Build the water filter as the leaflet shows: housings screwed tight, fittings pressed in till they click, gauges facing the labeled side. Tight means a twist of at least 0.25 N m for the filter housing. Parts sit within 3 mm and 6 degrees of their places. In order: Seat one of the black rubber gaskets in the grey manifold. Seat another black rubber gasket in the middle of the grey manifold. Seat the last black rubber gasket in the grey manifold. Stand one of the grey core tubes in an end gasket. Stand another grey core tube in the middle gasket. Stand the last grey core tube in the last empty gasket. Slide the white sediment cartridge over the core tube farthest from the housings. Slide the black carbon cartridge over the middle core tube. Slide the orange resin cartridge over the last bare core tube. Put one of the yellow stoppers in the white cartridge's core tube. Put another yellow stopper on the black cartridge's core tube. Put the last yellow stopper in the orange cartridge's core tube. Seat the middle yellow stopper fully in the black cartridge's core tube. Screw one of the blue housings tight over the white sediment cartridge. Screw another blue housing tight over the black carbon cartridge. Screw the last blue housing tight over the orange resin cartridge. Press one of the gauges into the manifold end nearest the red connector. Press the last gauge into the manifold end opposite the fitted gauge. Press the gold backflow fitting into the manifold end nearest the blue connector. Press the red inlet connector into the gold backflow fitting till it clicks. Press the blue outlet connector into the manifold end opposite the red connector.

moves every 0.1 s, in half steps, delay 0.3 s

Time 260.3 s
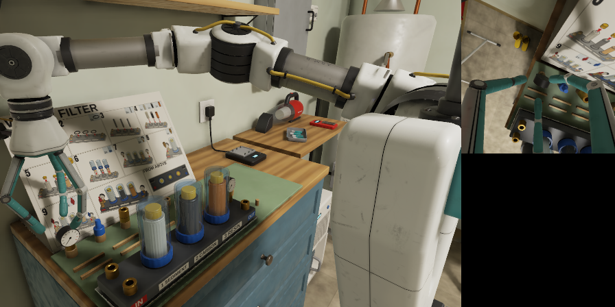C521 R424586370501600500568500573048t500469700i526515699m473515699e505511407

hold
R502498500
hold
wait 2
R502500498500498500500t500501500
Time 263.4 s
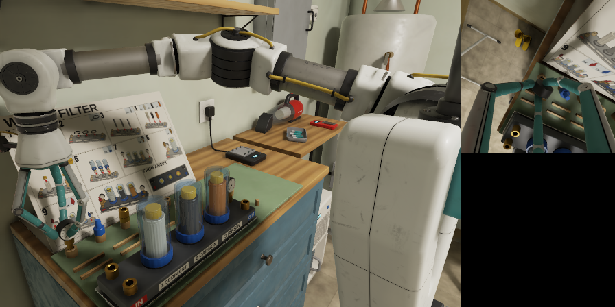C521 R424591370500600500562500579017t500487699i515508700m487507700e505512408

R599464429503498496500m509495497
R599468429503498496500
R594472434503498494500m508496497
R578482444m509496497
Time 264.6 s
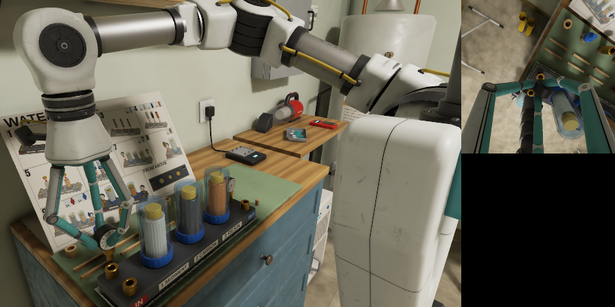C521 R454579349503600503560496580017t500487699i514508700m487507700e512498412

R500506498i491495497
R500510498
R500514498
R500514498
R500514498
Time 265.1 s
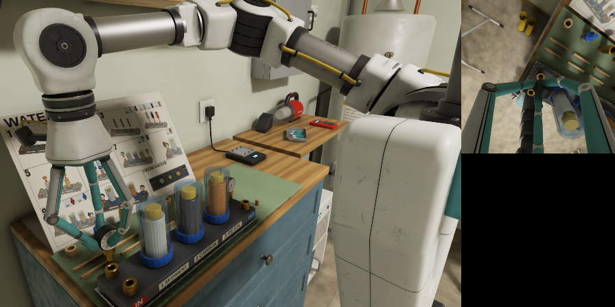C521 R454579349503600502560496580017t500487699i514508700m488507700e512498412

R500514498
R500514498
R500514498
R500514498
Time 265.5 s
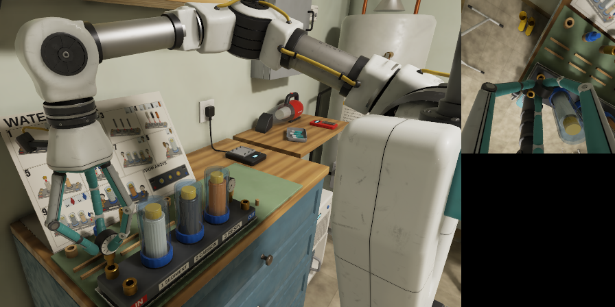C521 R454582349503600502560496580017t500487699i514508700m488507700e511499412

R500514498t500504499i492496497m508497497e498502500
R501512496t500503500i493497498m507497498
R503508496
R503504496t500503499
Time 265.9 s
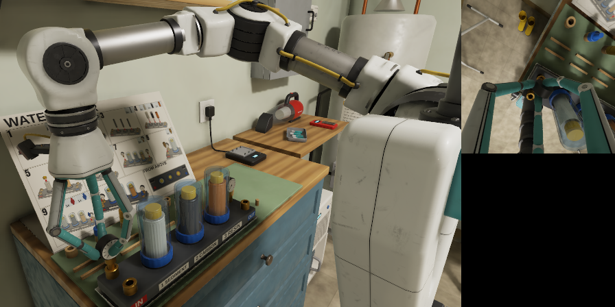C521 R454584349503600502560496580017t500487699i514508700m488507700e511501412

hold
hold
hold
Rt500506498i490496496m510495496
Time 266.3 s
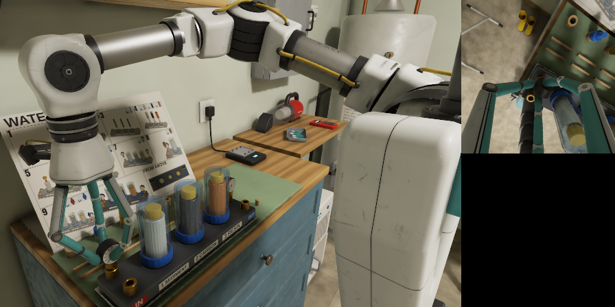C521 R454586349503600502560496580017t500487700i515508700m488508700e511501412

Rt500514495i480490492m520490491
R500500498t500522491i469483485m531483484
Rt500524490i465481483m534481482
R500502498
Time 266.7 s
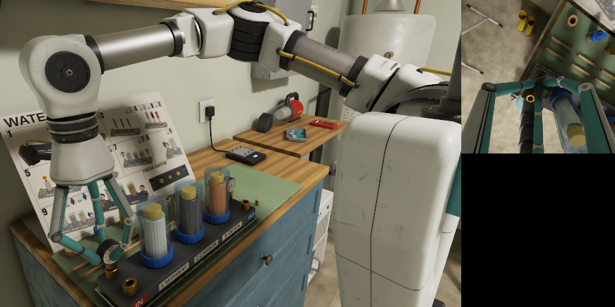C521 R454586349503600502560496580016t500487699i514508699m488507700e511501412

R500506498
R500510498m534482482
R502514498i465482483
R502514498
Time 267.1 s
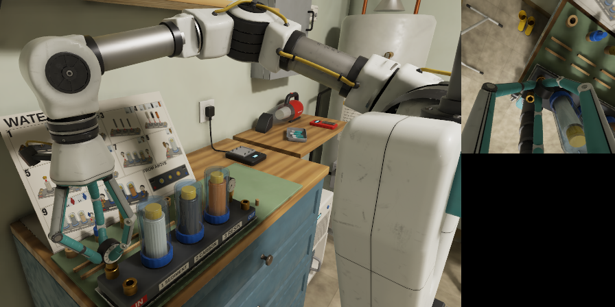C521 R454586349503600502560496580013t500490698i513508699m489507699e511501412

R502518498t500526489i461481480m538481480
R502522500t500530487i457479476m542479477
R502526500t500533485i453477473m545476473
R502528500t500534483i455475474m544475473
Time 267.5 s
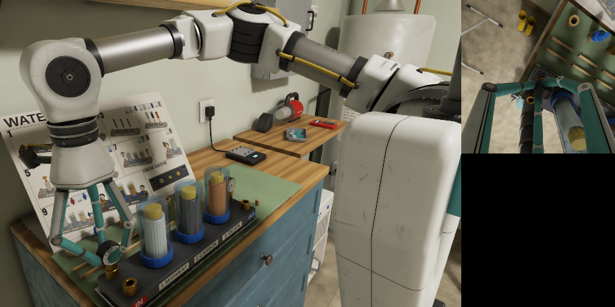C521 R453587349503600502560496580013t500489698i514507699m489506698e511501412

R500498500500500500500
R504494503t500532485m543477474
hold
hold
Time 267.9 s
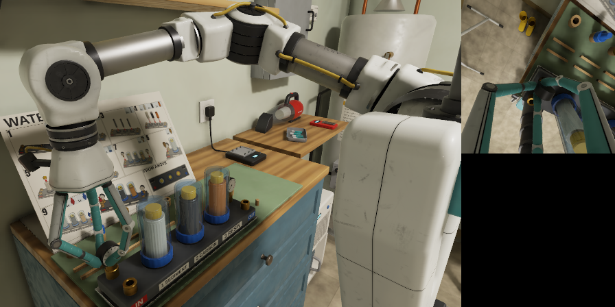C521 R453589348503600502560497580010t500492696i514505698m490504697e510502412

hold
hold
R506494503502500500500
R506490503
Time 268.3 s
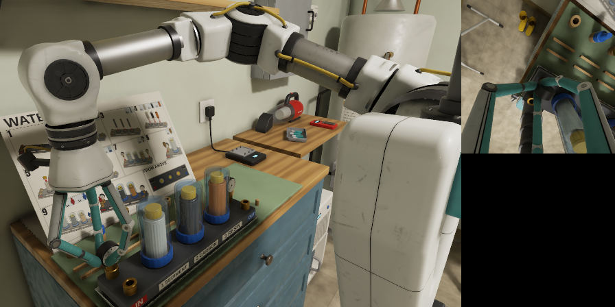C521 R453588348503600502560496580010t500492696i514504698m489504698e510502412

hold
hold
R504496501
hold
hold
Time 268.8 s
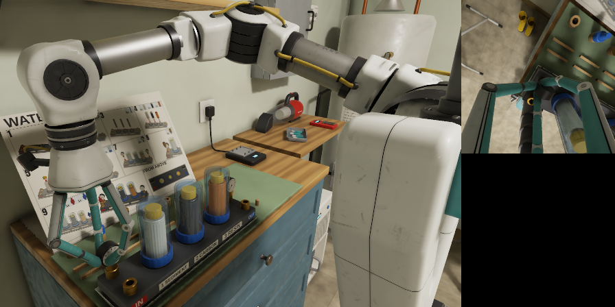C521 R453588348503600503560496580010t500492696i513504698m489504698e510501412

R504496501
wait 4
Rt500530486i457478476m542478476
R504498501t500515494i478489491m521489491
Rt500499500i500500501m500500501
Ri501500500m499500500
Rt500499500i501501500m499501500
Rt500499500i501501499m499501499
Rt500498499i502502499m498502499
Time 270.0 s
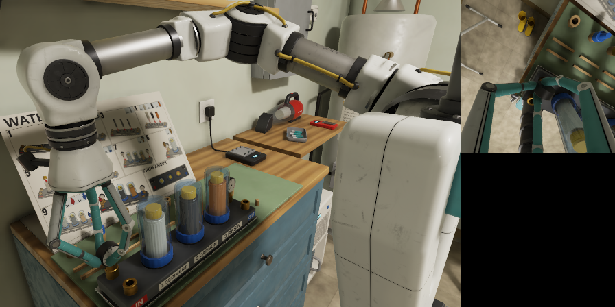C521 R453588348503600503560496580013t500490697i515505699m488505699e510501412

Rt500488501i507507500m491506500
Rt500480502i510509501m488508501
Rt500485502i508507501m490507501
Ri504503501m495504501
Rt500500501m498502501
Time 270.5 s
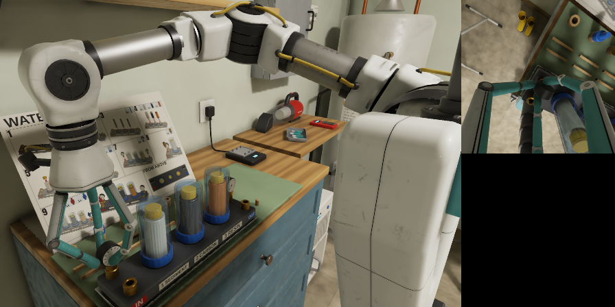C521 R453588348503600503560496580023t500485697i519508698m484508698e510502412

Rt500500501i500501500
R500494498
R502490500
R502486502
R504486503
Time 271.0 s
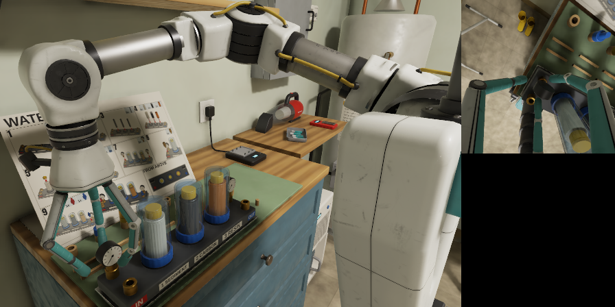C521 R453588349503600503560496580048t500470699i526515699m474515700e510502412

R502476500
R502460502
R498436510
R495414524
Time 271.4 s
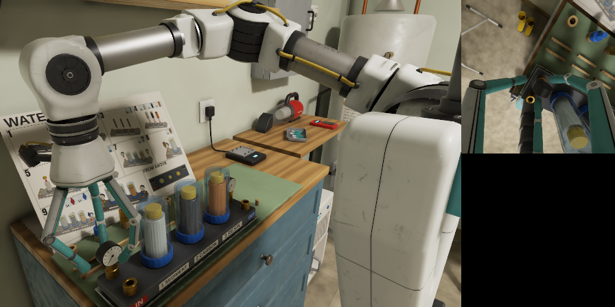C521 R454586349503600503560496580048t500470700i526515699m474515700e511501412

R492410543500502500500
R488418563500504500500
R485446581498504500500
R482478594498506502500
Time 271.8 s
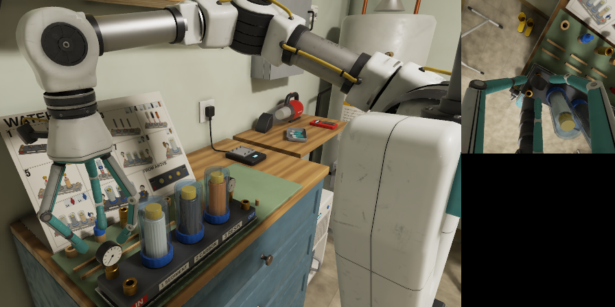C521 R453577351503600503560496580048t500470700i526515699m474515700e513497413

R480514604
R480542606500506502500
R480562606500506502500
R478572606500506502500
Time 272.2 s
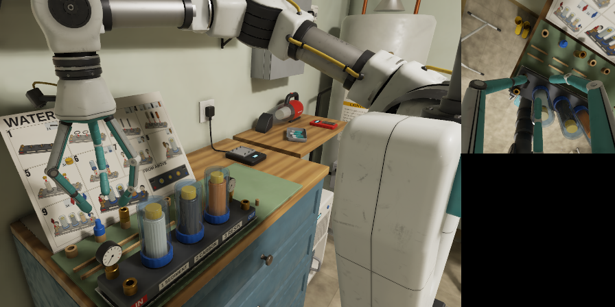C521 R450569364502600502562497579048t500470700i526515699m474515700e517494418

R480574604500506502500e521546549
R481572598e520542543
R484564584500504502500
R488554565
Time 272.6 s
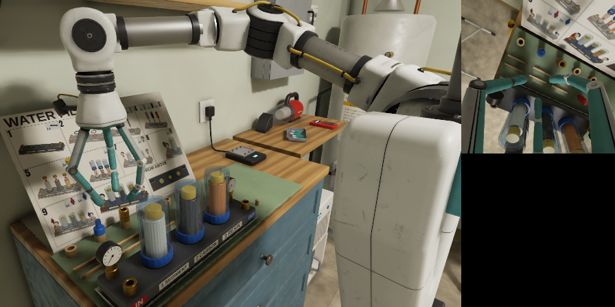C521 R447578382502600501564498577048t500470700i526515699m474515700e521500427

R490538541500502502500
hold
hold
hold
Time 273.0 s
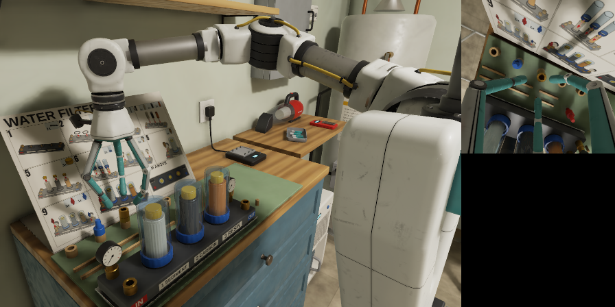C521 R445588395501600500566499575048t500470700i526515699m474515700e524507433

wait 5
R497512493t500503500i497498500m503498500
R496526491t500505500i496498500m505497500
R498542491t500505500i496498500
R499546494t500505500i496498500m505498500
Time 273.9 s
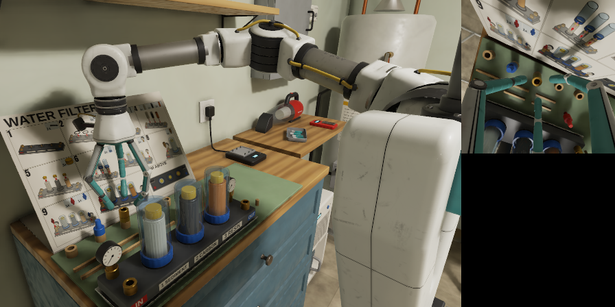C521 R444590397500600500566500575048t500470700i526515699m474515700e524508434

R501542496t500505500i496498500m505498500
R501534496t500505500i496498500m504497500
R500522498t500505500i496498500m504497500
Rt500505500i496498500m504497500
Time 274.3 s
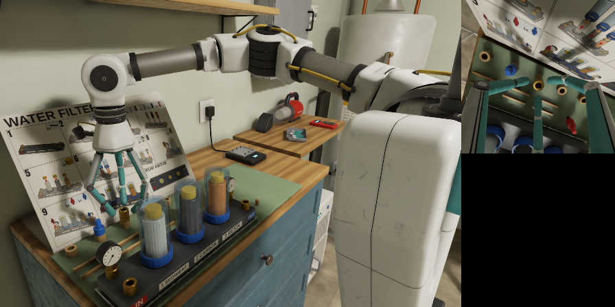C521 R443596396500600500566500575037t500476699i522513699m479512700e523511434

Rt500505500i496497500m505498500
Rt500505500i496497500m505498500
Rt500501500i496497500m504498500
Rt500502499i498499499m502499499
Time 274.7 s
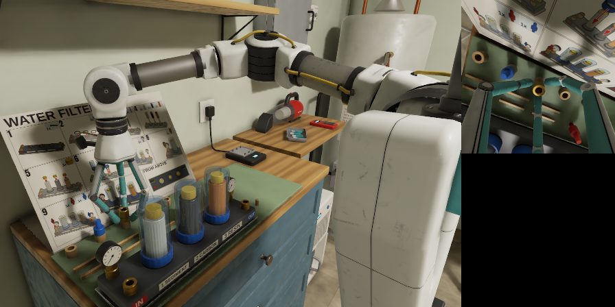C521 R443600396500600500566500575024t500482699i517510699m485509700e523514434

Rt500513495i485491494m515491493
Rt500524490i472484487m528484486
R499498496t500531487i463478480m536479480
R499494496t500529488
R501474496t500525490i468479483m531481484
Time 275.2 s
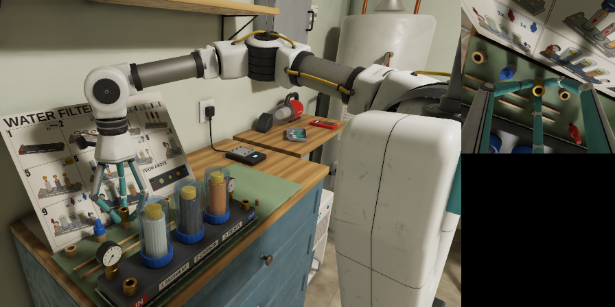C521 R443600397500600500566500575018t500485699i515509699m488507699e523514434

R503450493t500519494i475482488m524485489
R511424474
R519410453t500519493
R528404428t500521492i473482487m526485488
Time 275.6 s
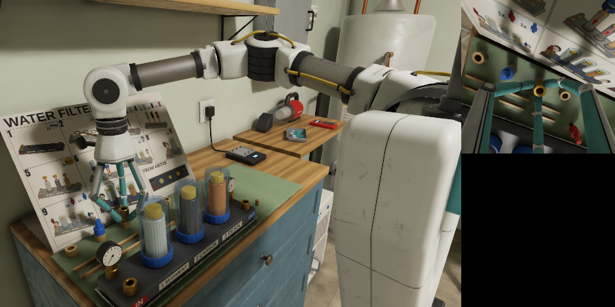C521 R443600396500600500566500575015t500487698i513510699m489507699e523514434

R536402409t500524490i469480484m530483485
R541402400t500527489i466478482m533481483e498436467
R545402394t500528488i464477480m534480481
R545404393
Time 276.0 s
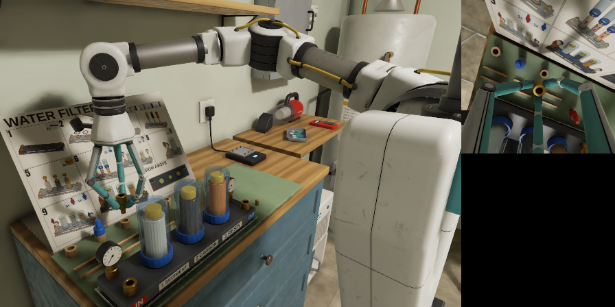C521 R446587391500600500566500575016t500486699i514509699m489507699e524507433

R546410389i464476480
R546432385
R550462379
R549506383
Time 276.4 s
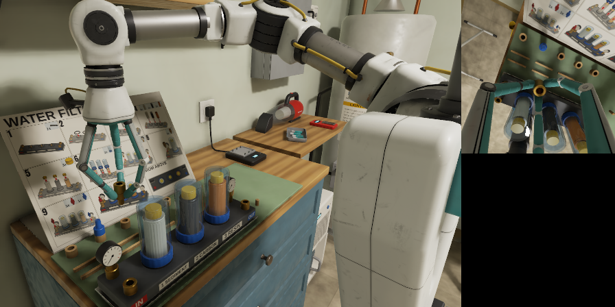C521 R452572375500600500566500575015t500487698i514509699m490507699e524496428

R546542389
R538578409
R528596430e466530475
R518594457
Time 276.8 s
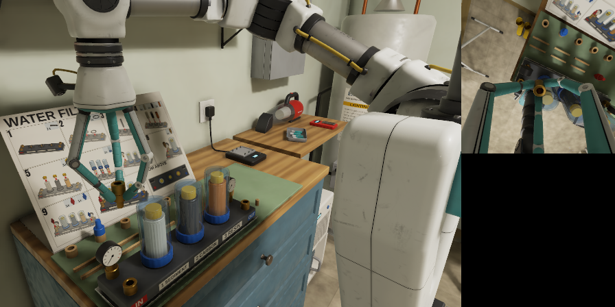C521 R460564357500600500566500575015t500487698i514509699m490507699e522490420

R511578476
R507550487
hold
hold
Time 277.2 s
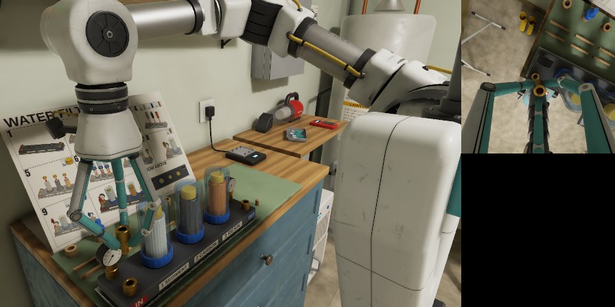C521 R465578344500600500566499575015t500487698i514509699m490507699e516493415

hold
hold
hold
R501500496504500501500
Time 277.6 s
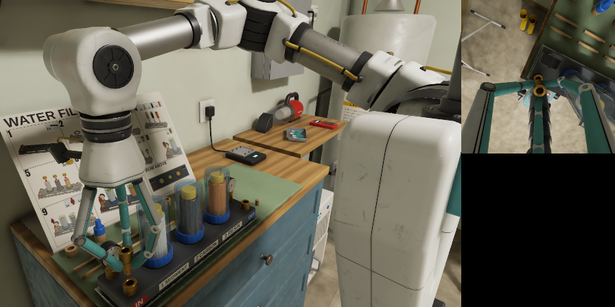C521 R465584343500600500566500575015t500487698i514509699m490507699e515496415

R501504494511500504500
R502508492515500505500t500527489i464475479
R502510492
R501512494
R500512498
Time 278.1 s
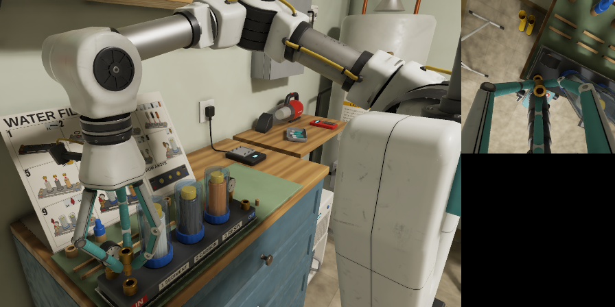C521 R465585343499600503566498575015t500487698i514509699m490507699e514495414

R500514498
R500514498
R501514496
R500514498
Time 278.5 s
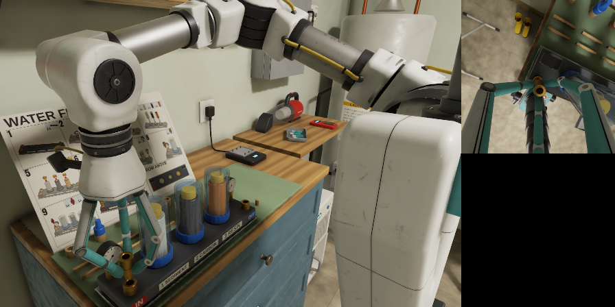C521 R465587343498600507566496575015t500487698i514509699m490507698e513494411

R500514498
R502514498
R500514498
R500514498
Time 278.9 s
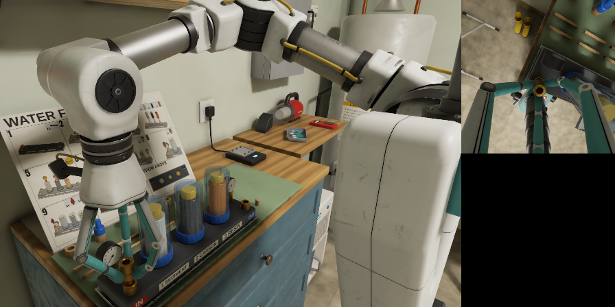C521 R465589343498600507566496575015t500487698i514509699m490507698e512495411

R500514498
R500514498
R500514498
R500518498
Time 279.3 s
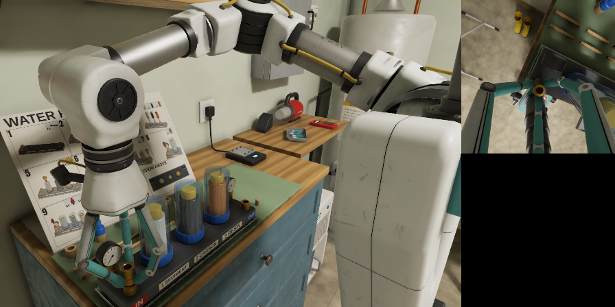C521 R465592343498600507566496575015t500487698i514509699m490507698e512496411

R500522498
R500526498
R500530498t500528488i464479482m534479482
R498498498
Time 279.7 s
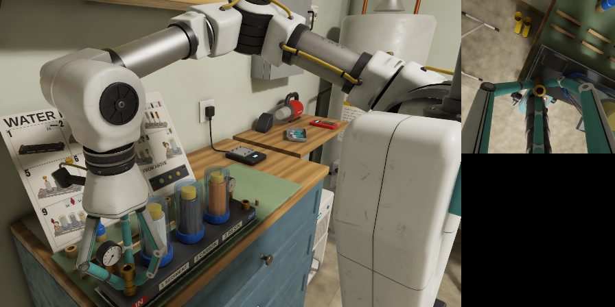C521 R465592343498600507566497575015t500487698i514509699m490507698e512497411

hold
hold
hold
hold
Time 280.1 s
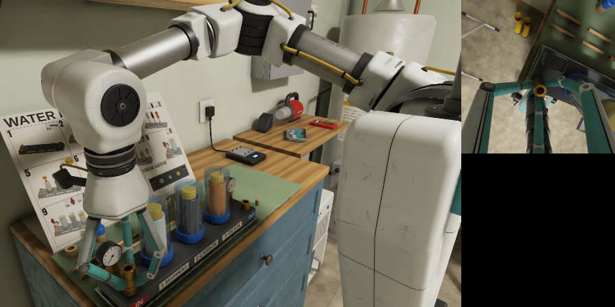C521 R466593343498600507566496575015t500487697i514509699m491507698e511497411

hold
R500496498
R500492500
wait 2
R500498498
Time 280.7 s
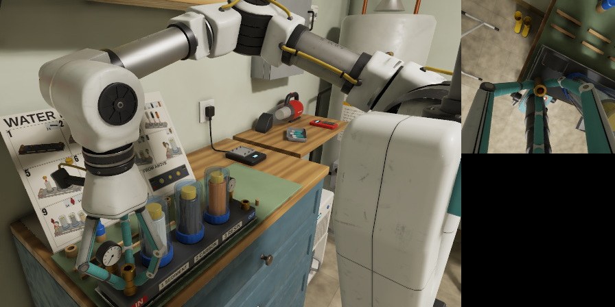C521 R465592342498600507566496575015t500488697i514510699m490507698e512497411

hold
hold
hold
hold
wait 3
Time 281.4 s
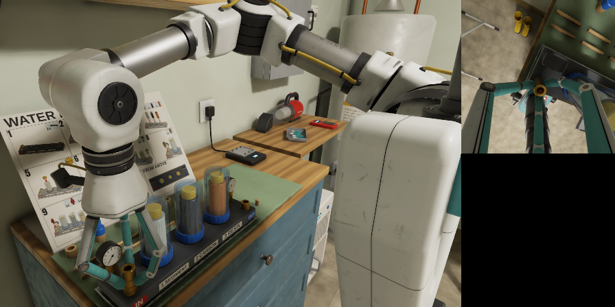C521 R465592343498600507566496575016t500487698i515509699m490507698e512497411

Rt500526490i466478483m533480482
Rt500513496i483489494m517490493
Rt500499500i500500501m500500501
Ri501501500m499500500
R500500498t500499500m499501500
Rt500499499i501501499m499501499
Rt500498499i502501499m498501499
Rt500489501i508504500m489506500
Rt500486502i510505501m487506501
Ri507503501
Ri503501500
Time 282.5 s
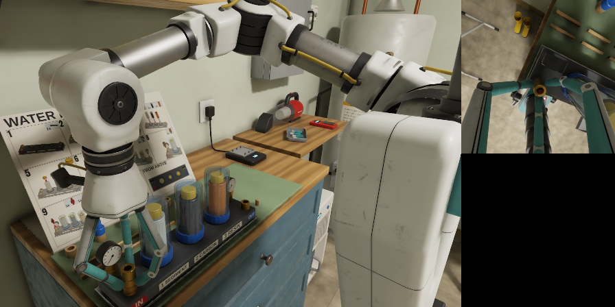C521 R465592343498600507566496575023t500483697i517511699m487509698e512497411

hold
Rm499500500
R500496498
R500492498
R500488498
R500488498
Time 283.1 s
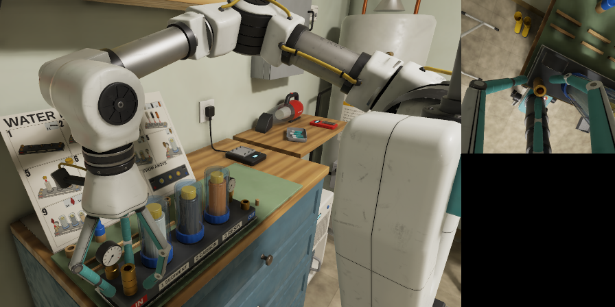C521 R465592343498600507566496575047t500470699i526515699m474515699e512497411

R502476500
R502456502
R501424504
R501394504
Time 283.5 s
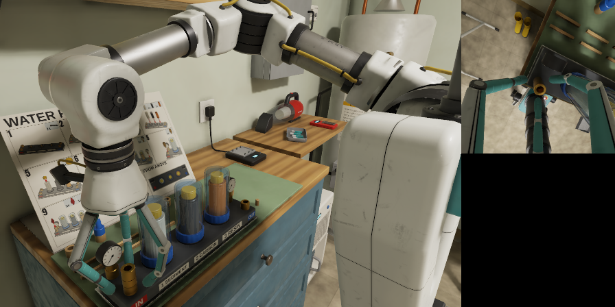C521 R465591343498600507566496575047t500470699i526515699m474515699e512497411

R504380513
R506382523
R509404549498500500500
R514432576
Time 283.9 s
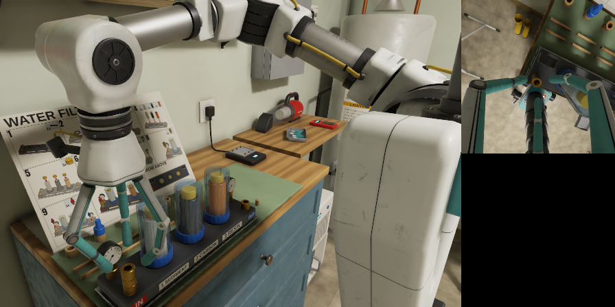C521 R465579344498600507566496575047t500470699i526515699m474515699e514492412

R519458605496500497500
R523480626e572508593
R525492637496500497500e577516596
R524498641
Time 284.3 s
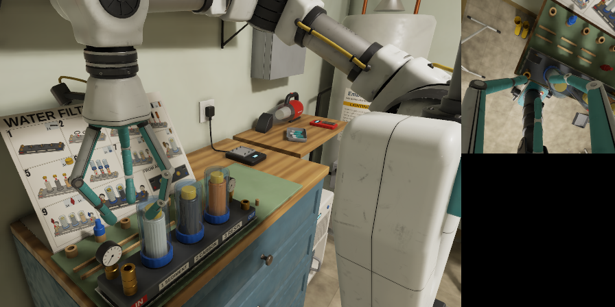C521 R467564352498600506566497575047t500470699i526515699m474515699e521486417

R524500641496500499500
R524506641
R524518639496500497500
R523532637
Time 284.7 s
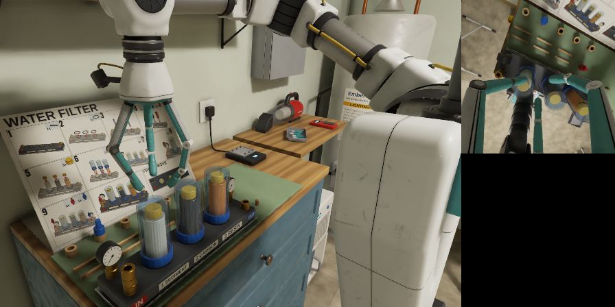C521 R471563374499600504566498575047t500470699i526515699m474515699e533488432

R521548624498500498500
R518562609498500500500e560544550
R515582582e543550541
R510600555e527552532
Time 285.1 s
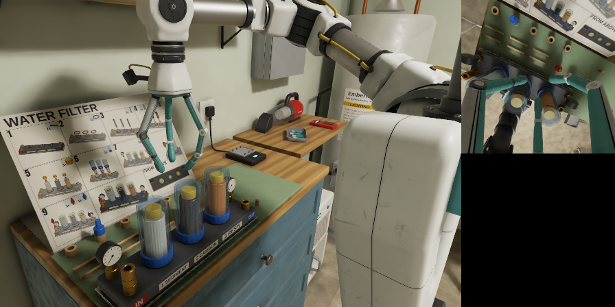C521 R475566396499600501566500575047t500470699i526515699m474515699e546494445

R507604530
R501592515
R501564506
R502534500500500500500
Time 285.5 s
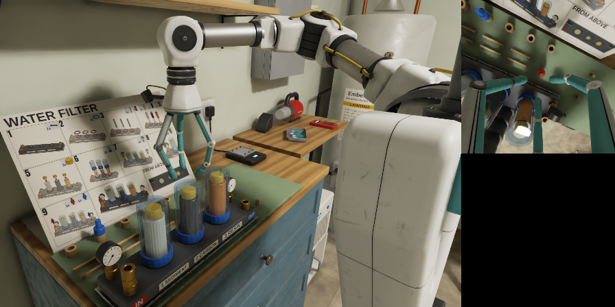C521 R477580410499600500566500575047t500470699i526515699m474515699e555502452

R500512498
hold
hold
R499500496
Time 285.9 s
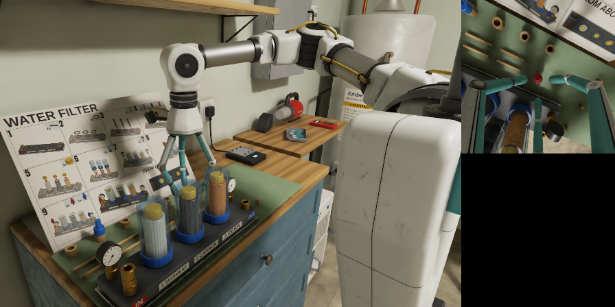C521 R477590412500600500566500575047t500470699i526515699m474515699e555508454

R499514496t500505500i496497500m504498500
R499528496
R499544496t500505500m504498500
R498548498t500505500i496498500m504498500
R498544498i496498500m504498500
R501536496t500505500i496498500m504498500
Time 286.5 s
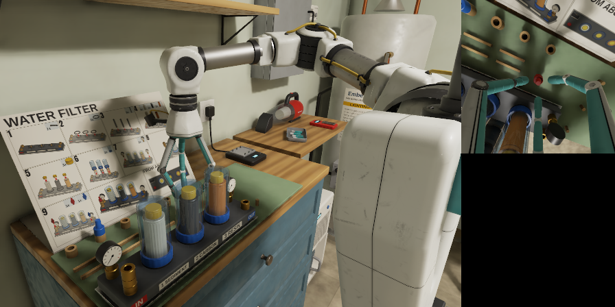C521 R477592411500600500566500575040t500474699i523513699m477513699e554509455

R501524496t500504500i496498500m504498500
Rt500504500i496498500m504498500
Rt500504500i496498500m504498500
Rt500504500i496498500m504498500
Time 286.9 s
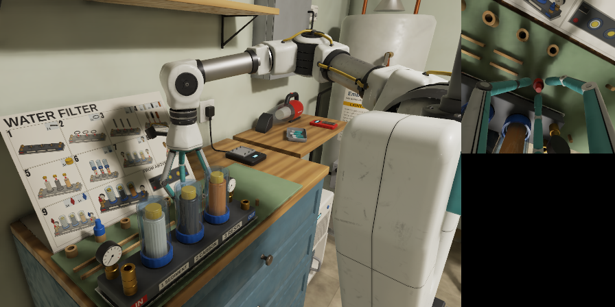C521 R477599411500600500566500575029t500480699i519511699m481511699e553513455

R500498498t500505500i496498500m504498500
Rt500501500i499499500m501499500
Rt500511496i485491494m514491494
Rt500522490i472483486m528483486
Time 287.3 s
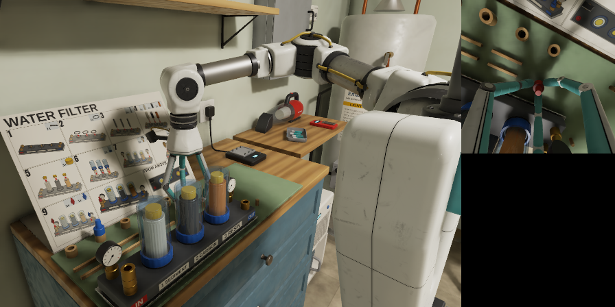C521 R477601411500600500566500575020t500485699i515509699m486509699e553514455

Rt500529487i463478480m536479480
R501494496i464479481
R501476496t500526489m536478481
R499452494
